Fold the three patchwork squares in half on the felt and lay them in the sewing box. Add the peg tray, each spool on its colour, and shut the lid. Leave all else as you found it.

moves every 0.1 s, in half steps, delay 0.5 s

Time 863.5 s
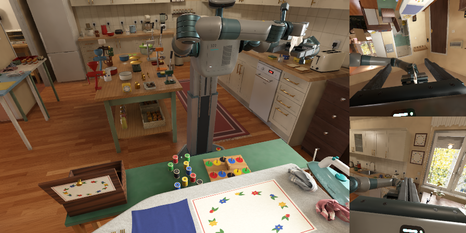C532 R654538496581500558558500419002e514534457 L634568487419500442558500419126e731595593

hold
hold
L498498504499500498500
R496498505
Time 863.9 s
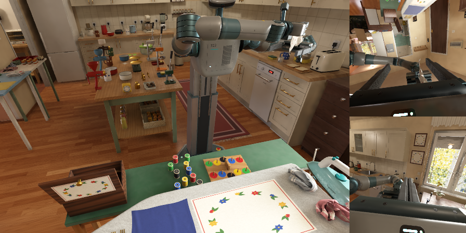C532 R654538496581500558558500419002e514534457 L634568495419500442558500419126e732589604

hold
hold
L497498502
hold
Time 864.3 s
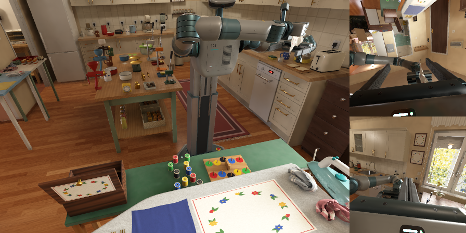C532 R654538496581500558558500419002e514534457 L634568495419500442558500419126e731589604

hold
hold
L498496504498500504500
L500494504495500508500e491552494
L502490506491500515500
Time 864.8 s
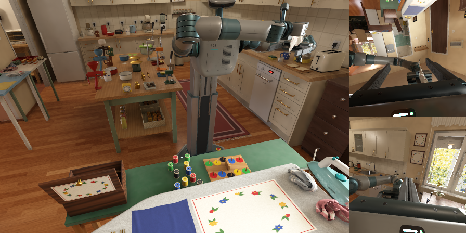C532 R654538496581500558558500419002e514534457 L634568495419500442558500419126e731589604

L506486506485500521500
L508482509479500527500
L511480510475500532500
L512478511473500536500
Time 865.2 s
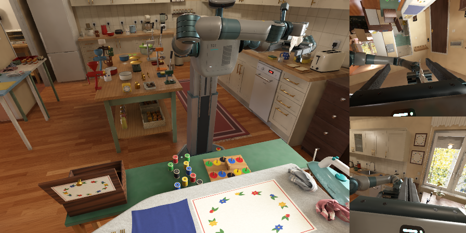C532 R654538496581500558558500419002e514534457 L634567495419499442558500419126e731589604

L514476510473500539500
L513476509473500539500
L510478508474500538500
L510478508475500535500
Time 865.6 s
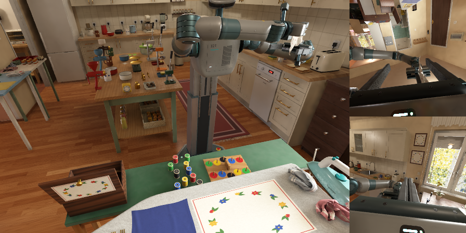C532 R654538496581500558558500419002e514534457 L635565496420484443558500419126e728605603

L508480509478500533500e386624454
L508480509477500531500e379614447
L508480509479500530500e368606442
L507482507479500530500e369594439
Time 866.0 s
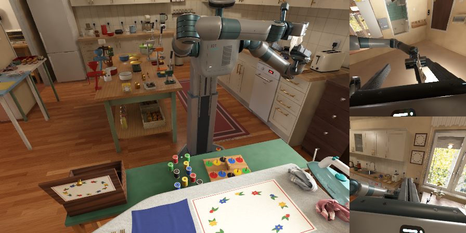C532 R654538496581500558558500419002e514534457 L638562497426459447558500419126e715633600

L509482506480500529500
L505488504485500521500
hold
hold
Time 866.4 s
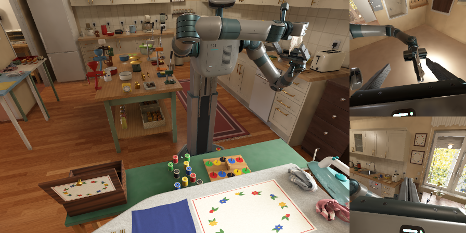C532 R654538496581500558558500419002e514534457 L640559498435440454558500419126e697654593

hold
hold
hold
L500492504494500509500
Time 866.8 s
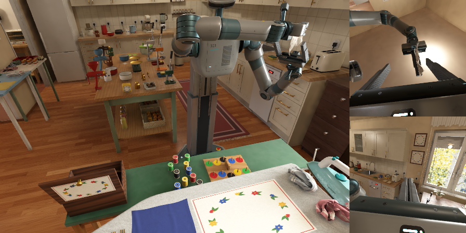C532 R654538496581500558558500419002e514534457 L641557498445426461558500419126e678668584

L504486507486500519500
L507482507481500526500
L507480507479500530500e368540437
L508480509477500531500e350534427
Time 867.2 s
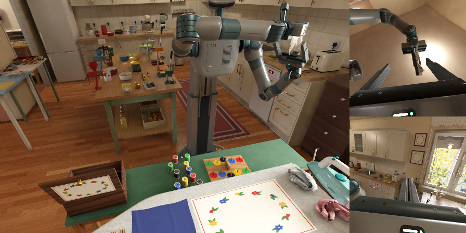C532 R654538496581500558558500419002e514534457 L642557499446425461558500419126e675669583

L510480508476500534500e340526424
L509478511475500535500e341514421
L511476510473500536500e346500422
L514476510473500539500e361490430
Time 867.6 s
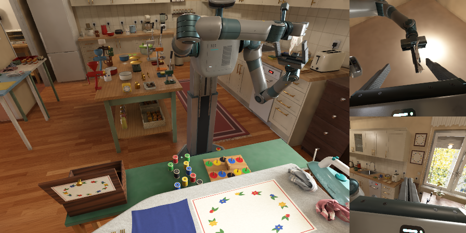C532 R654538496581500558558500419002e514534457 L643555499454418467558500419126e666673579

L511478510473500536500e380484439
L510482508480500529500e416486454
Le451490472
hold
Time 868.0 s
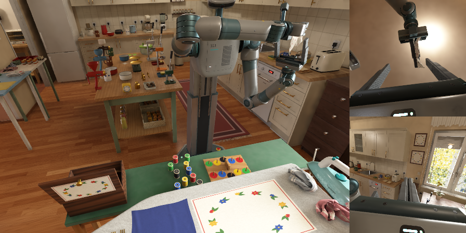C532 R654538496581500558558500419002e514534457 L645552500470407479558500419126e642677567

hold
hold
hold
hold
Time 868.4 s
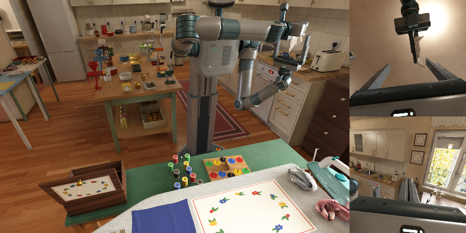C532 R654538496581499558558500419002e514534457 L646549501489401492558500419126e622676557

hold
hold
hold
hold
hold
